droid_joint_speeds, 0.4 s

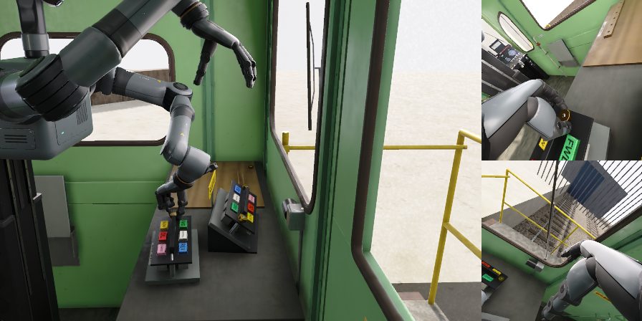R joints 80 65 -35 95 -108 99 -139, 562 -152 518, 0 0 -100, 100 0 0, 96, tips 17 -13 122, 29 106 123, 6 107 125, -18 107 121. L joints 69 32 -85 101 101 -98 -127, 385 49 82, 0 1 -100, 87 -49 -1, 11, tips 17 -27 124, 25 -65 125, 6 -44 64, -14 -42 57. Torso joints 778. Base. Camera 656 -1095 639, -5 95 -31, 100 6 1

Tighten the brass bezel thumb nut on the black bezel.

[0.01, 0.00, 0.00, 0.00, 0.00, 0.00, 0.00, 0.00, 0.000, 0.000, 0.000, 0.000, 0.000, 0.000, 0.000, 0.000, 0.000, 0.000, 0.000, 0.000, -0.23, 0.39, 0.26, 0.09, 0.28, 0.63, 1.10, 0.85, -0.001, 0.013, 0.001, 0.000, -0.013, 0.001, 0.000, 0.000, 0.000, 0.000, 0.002, 0.002, -0.002, 0.000, 0.000, 0.000]
